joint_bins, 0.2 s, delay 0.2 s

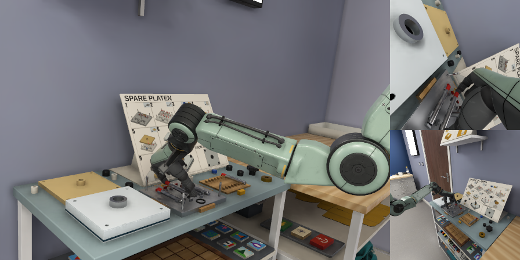R joints -26 19 81 -40 -73 12, 673 130 46, 5 -53 -85, 100 9 0, 65, tips 20 -1 149, 20 112 150, 8 54 76, -14 51 67. Torso joints 706. Base. Camera -4 691 377, 73 -66 -19, -65 -75 9

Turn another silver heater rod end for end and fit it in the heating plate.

128 129 124 126 129 132 110 128 128 128 128 128 128 128 128 128 128 128 128 128 128 128 128
